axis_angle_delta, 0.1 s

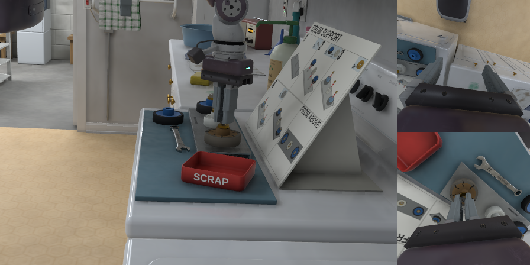R 552 -296 82, 0 0 -100, -70 71 0, 12. L 356 184 252, 0 0 -100, 0 100 0, 94. Base. Camera 325 -1400 370, 15 95 -28, 99 -14 6

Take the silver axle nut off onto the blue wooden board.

right position: 0.0 0.0 0.1; rotation: 0.00 0.00 1.00 29.0; gripper: 0.0
left position: 0.0 0.0 0.0
base: 0.0 0.0 0.0
